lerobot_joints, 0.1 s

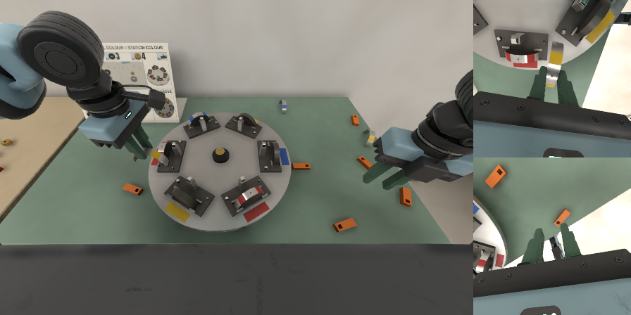R joints 117 75 -77 136 -80 99 -94, 344 -312 1004, 0 0 -100, -40 -92 0, 29. L joints 134 52 -96 121 103 -91 150, 418 222 1019, 0 1 -100, -99 15 0, 19. Torso joints 416. Base. Head 0 54. Camera 182 0 1313, 59 0 -81, 0 -100 0
{"right_j1.pos": 116.7, "right_j2.pos": 74.6, "right_j3.pos": -77.4, "right_j4.pos": 136.0, "right_j5.pos": -79.8, "right_j6.pos": 99.4, "right_j7.pos": -94.4, "right_grip.pos": 26, "left_j1.pos": 133.6, "left_j2.pos": 52.1, "left_j3.pos": -96.5, "left_j4.pos": 121.3, "left_j5.pos": 103.1, "left_j6.pos": -91.2, "left_j7.pos": 149.9, "left_grip.pos": 17, "t1.pos": 416.2, "forward.pos": 0.0, "left.pos": 0.0, "turn_left.pos": 0.0, "pan.pos": -0.1, "tilt.pos": 54.1}

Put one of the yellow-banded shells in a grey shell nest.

{"right_j1.pos": 116.4, "right_j2.pos": 74.6, "right_j3.pos": -77.6, "right_j4.pos": 136.0, "right_j5.pos": -80.1, "right_j6.pos": 99.2, "right_j7.pos": -94.5, "right_grip.pos": 26, "left_j1.pos": 133.1, "left_j2.pos": 48.0, "left_j3.pos": -94.7, "left_j4.pos": 127.3, "left_j5.pos": 104.4, "left_j6.pos": -89.6, "left_j7.pos": 149.6, "left_grip.pos": 14, "t1.pos": 418.0, "forward.pos": 0.2, "left.pos": 0.1, "turn_left.pos": 0.0, "pan.pos": -0.1, "tilt.pos": 54.1}
